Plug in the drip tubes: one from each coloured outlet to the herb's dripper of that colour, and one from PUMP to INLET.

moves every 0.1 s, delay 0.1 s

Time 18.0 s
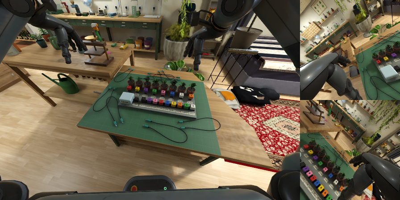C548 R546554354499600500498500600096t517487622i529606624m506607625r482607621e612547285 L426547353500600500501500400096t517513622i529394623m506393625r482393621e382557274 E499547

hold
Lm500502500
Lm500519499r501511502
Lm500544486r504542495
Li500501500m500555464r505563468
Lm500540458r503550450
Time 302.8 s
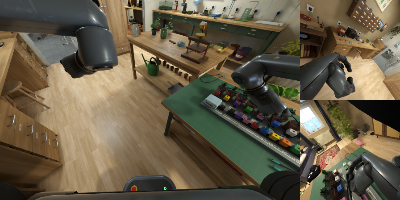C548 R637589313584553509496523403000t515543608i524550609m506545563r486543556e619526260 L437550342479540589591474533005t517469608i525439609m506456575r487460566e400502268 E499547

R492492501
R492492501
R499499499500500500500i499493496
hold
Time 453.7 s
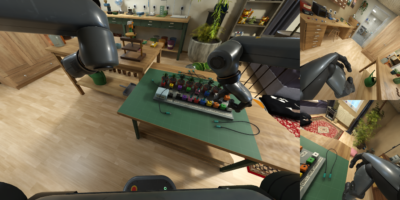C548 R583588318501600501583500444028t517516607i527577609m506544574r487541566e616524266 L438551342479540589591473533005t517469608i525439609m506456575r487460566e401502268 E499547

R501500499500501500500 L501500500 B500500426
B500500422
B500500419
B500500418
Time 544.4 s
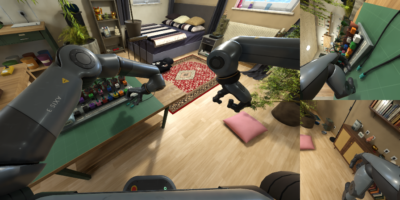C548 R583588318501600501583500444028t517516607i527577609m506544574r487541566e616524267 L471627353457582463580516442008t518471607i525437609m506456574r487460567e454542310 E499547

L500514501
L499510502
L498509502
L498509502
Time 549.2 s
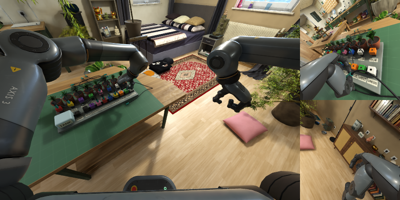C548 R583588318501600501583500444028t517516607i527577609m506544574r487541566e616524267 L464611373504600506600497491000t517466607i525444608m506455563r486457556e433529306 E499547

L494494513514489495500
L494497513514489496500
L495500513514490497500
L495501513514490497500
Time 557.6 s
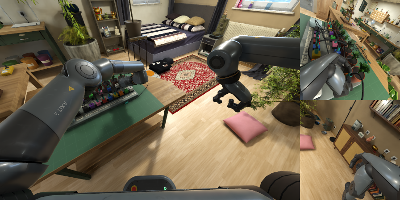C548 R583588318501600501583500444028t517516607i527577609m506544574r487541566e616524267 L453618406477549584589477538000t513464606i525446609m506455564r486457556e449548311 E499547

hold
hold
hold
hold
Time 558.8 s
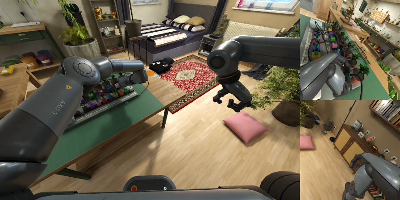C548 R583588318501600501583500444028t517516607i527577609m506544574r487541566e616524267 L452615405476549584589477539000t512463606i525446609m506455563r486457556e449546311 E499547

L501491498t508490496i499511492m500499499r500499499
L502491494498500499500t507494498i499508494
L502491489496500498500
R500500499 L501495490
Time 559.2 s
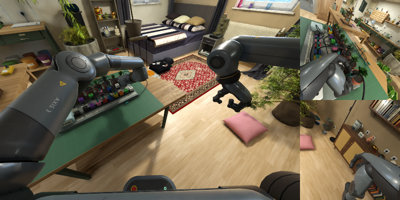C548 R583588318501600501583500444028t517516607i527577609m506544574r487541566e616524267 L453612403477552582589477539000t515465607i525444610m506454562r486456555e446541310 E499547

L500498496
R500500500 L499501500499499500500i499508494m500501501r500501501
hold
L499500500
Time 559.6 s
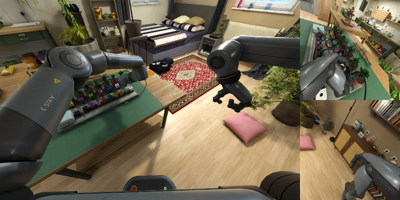C548 R583588318501600501583500444028t517516607i527577609m506544574r487541566e616524267 L453612402477553582589477540000t516465607i525444609m506455563r486457556e446541310 E499547

Lt503493497
hold
hold
hold
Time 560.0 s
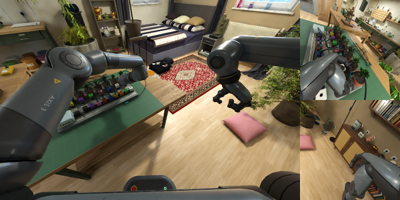C548 R583588318501600501583500444028t517516607i527577609m506544574r487541566e616524267 L453611402477553582589477540000t516465607i525444609m506455563r486457556e446541310 E499547

hold
hold
R500500500
hold
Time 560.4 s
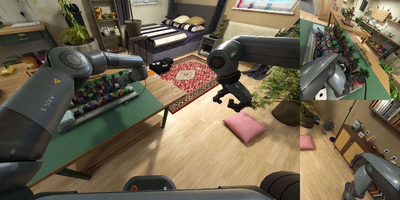C548 R583588318501600501583500444028t517516607i527577609m506544574r487541566e616524267 L453611402477553582589477540000t516465607i525444609m506455563r486457556e446541310 E499547

hold
hold
hold
hold
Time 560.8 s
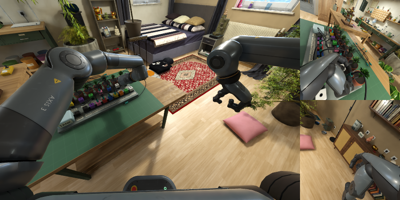C548 R583588318501600501583500444028t517516607i527577609m506544574r487541566e616524267 L453611402477553582589477540000t516465607i525444609m506455563r486457556e446541310 E499547

hold
hold
hold
hold
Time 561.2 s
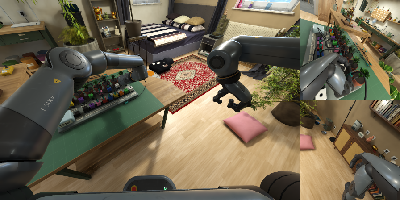C548 R583588318501600501583500444028t517516607i527577609m506544574r487541566e616524267 L453611402477553582589477540000t516465607i525444609m506455563r486457556e446541310 E499547

L500500500501501500500
L499502501504504501500
L498504503507506502500
L498506503508507503500
L499506503508507503500
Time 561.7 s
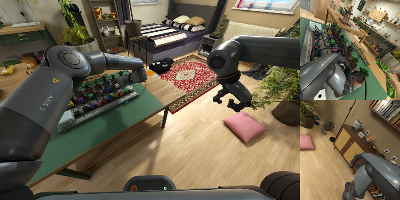C548 R583588318501600501583500444028t517516607i527577609m506544574r487541566e616524267 L452613403481547586591476533000t516465607i525444609m506455563r486457556e445540310 E499547

L499506502505505502500
L500505501
L500506500
L500506499
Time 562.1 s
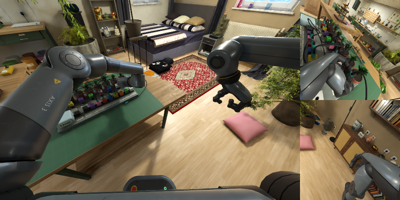C548 R583588318501600501583500444028t517516607i527577609m506544574r487541566e616524267 L452615404485541590594477526000t516465607i525444609m506455563r486457556e445541310 E499547

L500507499
L500506500
L500505500
L500505500
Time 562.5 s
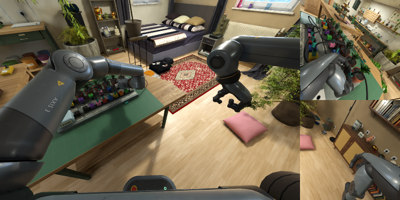C548 R583588318501600501583500444028t517516607i527577609m506544574r487541566e616524267 L452617404485541590594477526000t516465607i525444609m506455563r486457556e445543311 E499547

Lt502492497i499509495
Lt502490496i499510494
Lt502488495i499512493
Lt503487494i499513492
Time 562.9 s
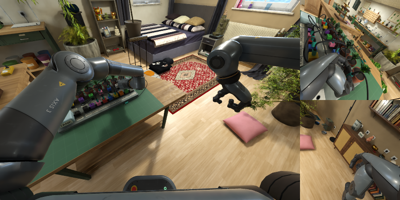C548 R583588318501600501583500444028t517516607i527577609m506544574r487541566e616524267 L452618404485540590594477526000t517465607i525444609m506455563r486457556e445543311 E499547

L500505499t504482491i499517488m500500501
L500507499t506474485i498524481r500500501
L500510499t506473483i498525479
Lt506472482i498525478
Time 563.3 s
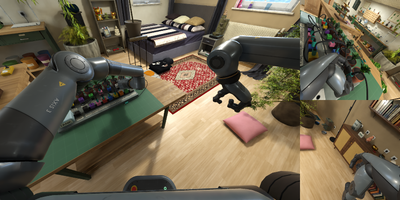C548 R583588318501600501583500444028t517516607i527577609m506544574r487541566e616524267 L452618404485540590594477526000t516464607i525445609m506455564r486457557e446544311 E499547

Li498525478r500500499
hold
hold
L498510498
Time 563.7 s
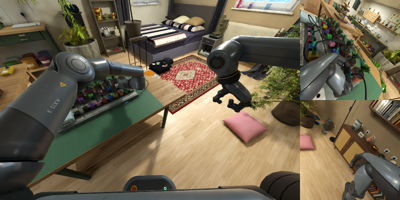C548 R583588318501600501583500444028t517516607i527577609m506544574r487541566e616524267 L452618404485540591594477526000t514464606i525446609m506455564r486457556e445544311 E499547

R498500502 L497510498
hold
hold
hold
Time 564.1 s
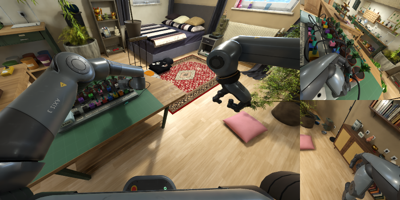C548 R583588318501600501583500444028t517516607i527577609m506544574r487541566e616524267 L452619404485541590594477526000t507460604i524449608m506455564r486457556e445544311 E499547

R500500500 Lt515475486i498522481m500500499
hold
Lt517478488i499517485
L499502500t509486493i500507498
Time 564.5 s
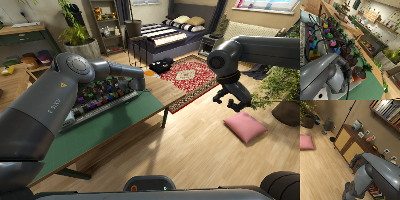C548 R583588318501600501583500444028t517516607i527577609m506544574r487541566e616524267 L452620403485541590594477526000t513446599i523466595m506455563r486457556e445544311 E499547

hold
Lt504513508i501483512m500501502r500501502
L500501500m500501506r500502505
Lm500501508r500502507
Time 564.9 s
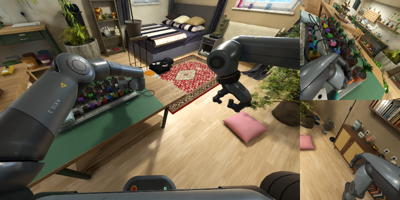C548 R583588318501600501583500444028t517516607i527577609m506544574r487541566e616524267 L452620403485541590594477526000t513446602i523463601m506456564r487458557e446544311 E499547

Lm500500507r500501507
Lt509483487i499516484m500500503r500500503
Lt509481485i499517483m500500497r500499498
Lt509482486i499515486m500500497r500500497
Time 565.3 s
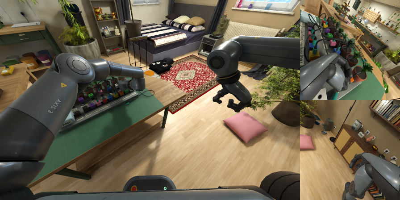C548 R583588318501600501583500444028t517516607i527577609m506544574r487541566e616524267 L452620403485541590594477526000t514447602i523462601m506456571r487459564e446544311 E499547

Li499512489m500500497r500500497
Lt509485489i500510491m500500497r500500497
Lt504513507i501484510m500500499r500499499
Lt503514507m500501503r500500502
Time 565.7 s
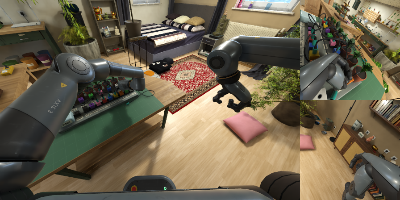C548 R583588318501600501583500444028t517516607i527577609m506544574r487541566e616524267 L452620403485541590594477526000t513444601i523465600m506455567r487459560e446544311 E499547

Lt503514506i501485508m500501505r500501505
Lt502513506i501488505m500500505r500501505
Lt506488491i499513487m500500501r500500501
Lt508484487i499517483m500500498r500500497
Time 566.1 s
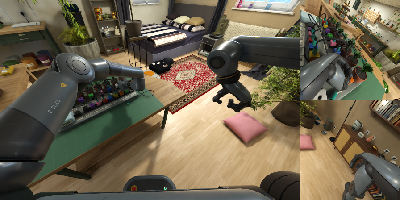C548 R583588318501600501583500444028t517516607i527577609m506544574r487541566e616524267 L452620403485541590594477526000t514447602i524457603m506457571r487460565e446544311 E499547

Lt508484487i499515486m500500497r500500497
Li499511490m500500497r500500497
Lt508486489i499509493m500500497r500500497
Lt503514507i501484511m500500497
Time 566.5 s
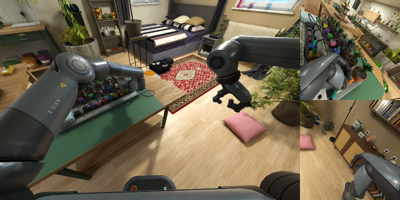C548 R583588318501600501583500444028t517516607i527577609m506544574r487541566e616524267 L452620403485541590594477526000t513444601i523465597m506456569r487460561e446544311 E499547

Lt503515507i501483510m500500501r500499501
Lm500501504r500500504
Lt506491494i500509492m500500505
Lt508483487i499517484m500500499r500499500
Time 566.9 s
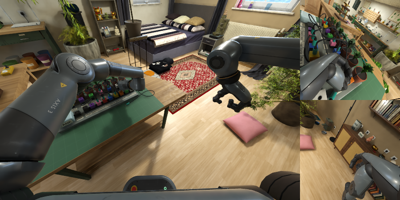C548 R583588318501600501583500444028t517516607i527577609m506544574r487541566e616524267 L452620403485541590594477526000t514449603i524457603m506456570r487459562e446544311 E499547

Li499515486m500500497r500500497
Li499512489m500500497r500500497
Lt508486490i499509493m500500497r500500497
Lt503514507i501484511m500500497
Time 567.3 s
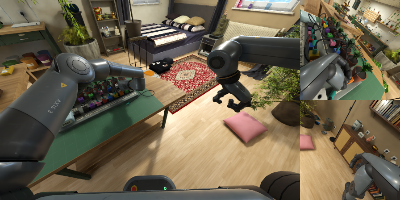C548 R583588318501600501583500444028t517516607i527577609m506544574r487541566e616524267 L452620403485541590594477526000t513444601i523466598m506455568r487459560e446544311 E499547

Li501483510m500501501r500500501
Lt502514506i501484508m500501505r500500504
Lt505493496i499507494m500500504
Lt508484488i499516485m500499500r500499500
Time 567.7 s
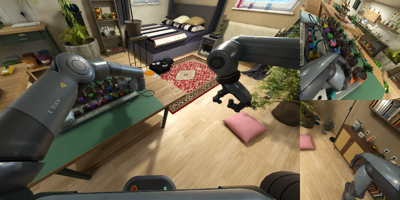C548 R583588318501600501583500444028t517516607i527577609m506544574r487541566e616524267 L452620403485541590594477526000t514448602i524457603m506457569r487459561e446544311 E499547

L500502500t508483487i499516486m500500497r500500497
L500503499i499512489m500500497r500500497
L500503499t508486489i499510492m500500497r500499497
Lt509486489i500508494m500500497r500499498
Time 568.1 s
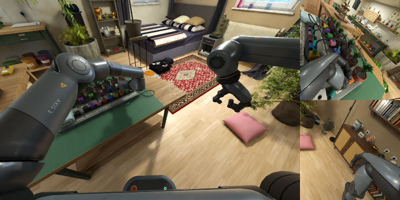C548 R583588318501600501583500444028t517516607i527577609m506544574r487541566e616524267 L452620403485541590594477526000t513444601i523466597m506455568r487459559e446544311 E499547

L500500500500500500500m500500497r500499498
hold
Lt503515507i501483510m500501502r500501503
Lm500502505r500502506
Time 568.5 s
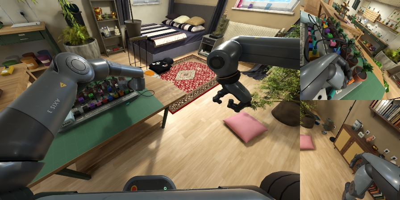C548 R583588318501600501583500444028t517516607i527577609m506544574r487541566e616524267 L452620403486542590594477526000t513443601i523466599m506455565r486457557e445544311 E499547

Lm500501507r500502507
L500501501t508484488i499513486m500500504r500501503
Lt508483487i499517483m500499498r500499498
Li499515486m500500497r500500497
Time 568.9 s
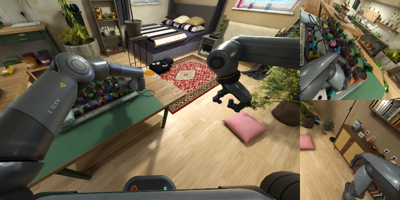C548 R583588318501600501583500444028t517516607i527577609m506544574r487541566e616524267 L452620403485542590594477526000t514446602i523461601m506457570r487460563e445544311 E499547

Li499511490m500500497r500500497
Lt509486489i500508494m500500497r500500497
hold
Lm500500497r500499498
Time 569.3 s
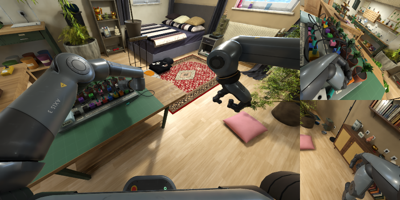C548 R583588318501600501583500444028t517516607i527577609m506544574r487541566e616524267 L452620403485542590594477526000t513444601i523466598m506455567r487459559e445544311 E499547

Lm500500497r500499498
hold
Lt503515507i501483510m500501501r500500501
Lm500502505r500501504
Li501484508m500501507r500501506
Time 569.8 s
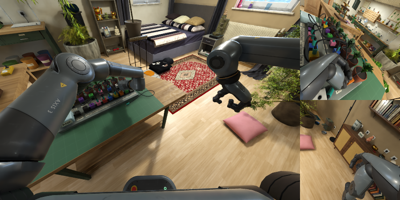C548 R583588318501600501583500444028t517516607i527577609m506544574r487541566e616524267 L452620403485542590594477526000t513446602i523462601m506455565r487458558e445544311 E499547

Lt506491495i500508493m500500504r500500503
Lt508483487i499517484m500499499r500499499
Lt508483486m500500497
Li499512489m500500497r500500497
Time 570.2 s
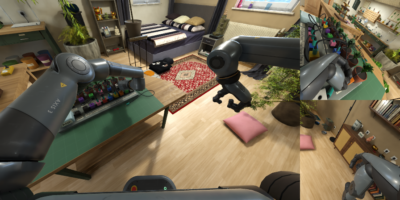C548 R583588318501600501583500444028t517516607i527577609m506544574r487541566e616524267 L452620403485542590594477526000t514446602i523461601m506456569r487459562e445544311 E499547

Lt509486489i499509493m500500497r500499497
Li500507495m500500497
Li500507493m500500497r500499498
Li500508492m500500497
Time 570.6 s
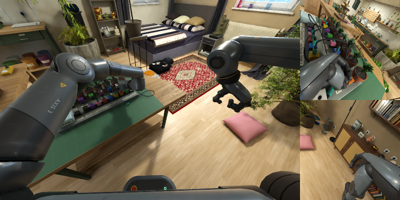C548 R583588318501600501583500444028t517516607i527577609m506544574r487541566e616524267 L452620403485542590594477526000t513443601i523466599m506455566r486457558e445544311 E499547

hold
Lt503515507i501484510m500500499
Li501483510m500501504r500501504
Li501484509m500502507r500502506
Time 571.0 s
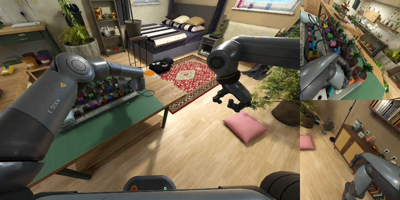C548 R583588318501600501583500444028t517516607i527577609m506544574r487541566e616524267 L452620403485542590594477526000t513446602i523463601m506455564r486457557e445544311 E499547

Lt506490493i499507493r500502506
Lt508482486i499517484m500500501r500500501
Li499515486m500500498r500500497
Lt509484487i499512489m500500497r500500497
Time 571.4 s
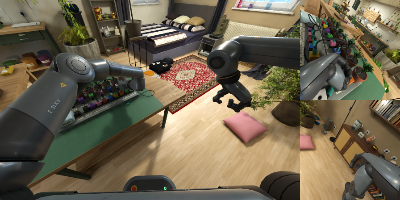C548 R583588318501600501583500444028t517516607i527577609m506544574r487541566e616524267 L452620403485542590594477526000t513445601i523464599m506456569r487459562e445544311 E499547

Lt509486489i500508494m500500497r500500497
Lr500499497
Lm500500497
Li500508492m500500497
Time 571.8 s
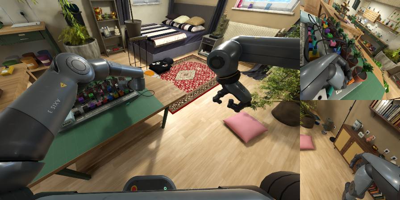C548 R583588318501600501583500444028t517516607i527577609m506544574r487541566e616524267 L452620403485542590594477526000t513443601i523466599m506455567r487458558e445544311 E499547

Lm500500497r500499499
hold
hold
hold
Lt504515507i502483511m500501502r500501502
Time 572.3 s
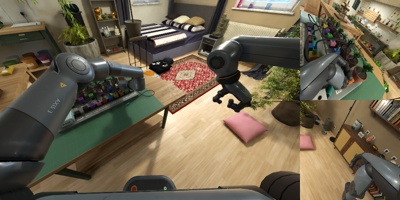C548 R583588318501600501583500444028t517516607i527577609m506544574r487541566e616524267 L452620403485542590594477526000t514443601i523467598m506455564r486457557e445544311 E499547

Lt503515507i501482510m500502505r500502505
Lt503514507m500501507r500502507
Lt505495497i500502497m500500504r500501504
Lt507487491i499512489m500499500r500499500
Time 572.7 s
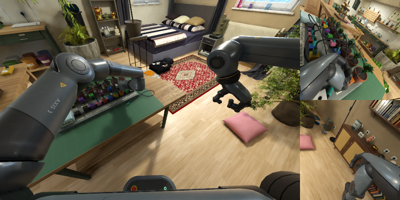C548 R583588318501600501583500444028t517516607i527577609m506544574r487541566e616524267 L452620403485542590594477526000t514447603i524459603m506457570r487460563e446544311 E499547

Lt508483486i499516485m500500498r500500497
Lt509483486i499514488m500500497r500500497
Li499512490m500500497r500500497
Lt509486489i500507494m500500497r500499497
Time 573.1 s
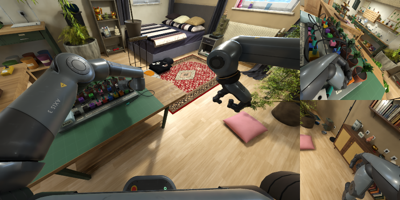C548 R583588318501600501583500444028t517516607i527577609m506544574r487541566e616524267 L452620403485542590594477526000t513444601i523466598m506455568r487459559e445544311 E499547

Li500507493m500500497
Lm500500497r500499498
Lr500499499
Lm500500498
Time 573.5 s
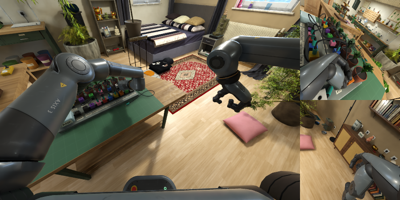C548 R583588318501600501583500444028t517516607i527577609m506544574r487541566e616524267 L452620403485542590594477526000t514443601i523466598m506455565r486458557e445544311 E499547

hold
Lt503515507i501483511m500501500r500500501
Li501483510m500502504r500501504
Lt503515506i501484508m500502507r500502506
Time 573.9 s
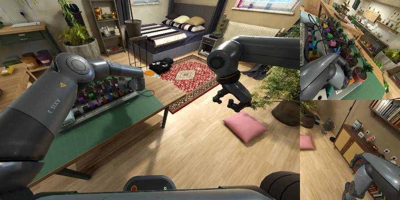C548 R583588318501600501583500444028t517516607i527577609m506544574r487541566e616524267 L452620403485542590594477526000t513447603i523461602m506456565r487458558e445544311 E499547

Lt506492494i500506494m500500504r500501504
Lt508482486i499516485m500499499r500500499
Lm500500497
Lt509484487i499512490m500500497r500500497
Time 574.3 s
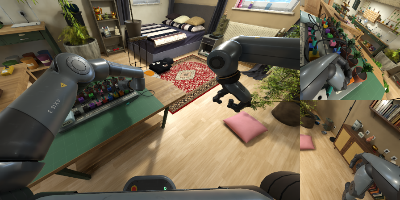C548 R583588318501600501583500444028t517516607i527577609m506544574r487541566e616524267 L452620403485542590594477526000t513444601i523465598m506456568r487459560e445544311 E499547

Lt509486489i499508494m500500497r500499497
hold
Li500508493m500500497
Lr500499499
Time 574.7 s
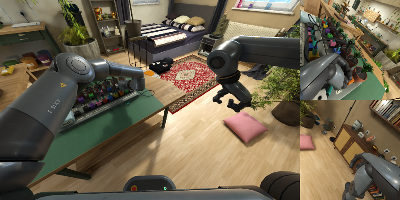C548 R583588318501600501583500444028t517516607i527577609m506544574r487541566e616524267 L452620403485542590594477526000t513443601i523466599m506455565r487458557e445544311 E499547

Lm500500498
hold
hold
Lt504515507i501483511m500501502r500501502
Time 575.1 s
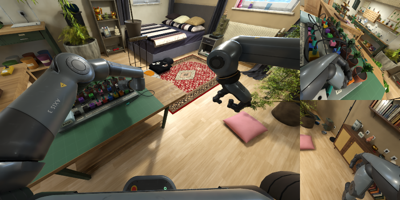C548 R583588318501600501583500444028t517516607i527577609m506544574r487541566e616524267 L452620403485542590594477526000t514443601i523467599m506454564r486457557e445544311 E499547

Lt503515507i501482510m500502505r500502505
Lt503514506m500502507r500502507
Lt506493496i500504496m500500503r500501503
Lt508483487i499516485m500499499r500499499
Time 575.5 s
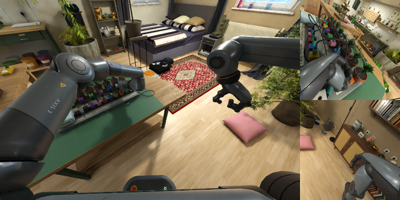C548 R583588318501600501583500444028t517516607i527577609m506544574r487541566e616524267 L452620403485542590594477526000t514447603i524459603m506457569r487459563e445544311 E499547

Lt508483486m500500497r500500497
Lt509483486i499513488m500500497r500500497
Lt509486488i499509492m500500497r500499497
Lt509486489i500507494m500500497r500499498
